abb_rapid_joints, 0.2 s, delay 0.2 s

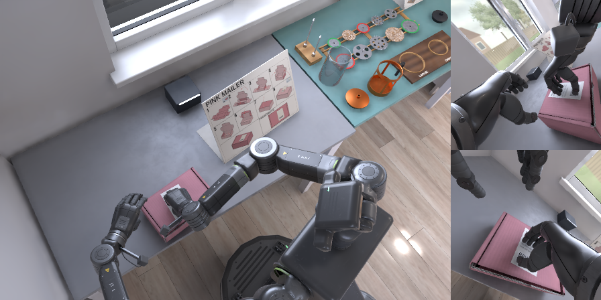R joints 71 -11 -88 77 28 -96 101, 468 157 95, 8 3 -100, 97 -25 7, 34, tips 15 22 124, 21 71 126, 4 72 125, -13 72 122, -28 74 109. L joints 99 65 -118 87 -3 40 81, 518 254 187, 23 -48 -85, -37 76 -53, 62, tips 15 -8 125, 21 -85 125, 4 -85 126, -13 -86 122, -27 -88 109. Torso joints 300. Base. Camera 95 399 1428, 26 -36 -89, -75 -66 5
T_ROB_R: MoveAbsJ [70.8,-10.9,-88.5,77.4,27.6,-96.4,100.7], vmax, fine, tool0;
T_ROB_R: g_MoveTo 34.3;
T_ROB_R: Set_thumb [15.2,22.2,124.3];
T_ROB_R: Set_index [20.9,71.4,125.6];
T_ROB_R: Set_middle [4.1,71.8,125.2];
T_ROB_R: Set_ring [-12.7,72.0,121.9];
T_ROB_R: Set_little [-27.7,74.2,109.3];
T_ROB_L: MoveAbsJ [98.9,64.6,-118.1,87.0,-3.1,40.3,80.9], vmax, fine, tool0;
T_ROB_L: g_MoveTo 62.0;
T_ROB_L: Set_thumb [15.0,-8.1,124.8];
T_ROB_L: Set_index [21.2,-85.4,125.5];
T_ROB_L: Set_middle [3.9,-84.8,125.6];
T_ROB_L: Set_ring [-12.5,-86.1,122.0];
T_ROB_L: Set_little [-27.5,-87.8,109.3];
Set_torso [299.8];
Set_base [0.0,0.0,0.0];

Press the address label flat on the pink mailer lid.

T_ROB_R: MoveAbsJ [72.1,-10.0,-87.1,72.5,28.0,-92.0,96.7], vmax, fine, tool0;
T_ROB_R: g_MoveTo 34.0;
T_ROB_R: Set_thumb [15.0,22.5,124.4];
T_ROB_R: Set_index [20.9,71.6,125.5];
T_ROB_R: Set_middle [3.6,71.0,125.4];
T_ROB_R: Set_ring [-12.7,72.4,121.9];
T_ROB_R: Set_little [-27.5,74.6,109.4];
T_ROB_L: MoveAbsJ [99.2,64.8,-118.2,87.2,-3.2,40.3,81.1], vmax, fine, tool0;
T_ROB_L: g_MoveTo 62.3;
T_ROB_L: Set_thumb [15.1,-8.0,124.8];
T_ROB_L: Set_index [21.1,-85.6,125.4];
T_ROB_L: Set_middle [3.9,-85.0,125.7];
T_ROB_L: Set_ring [-12.5,-86.3,122.0];
Set_base [0.0,-0.1,0.0];
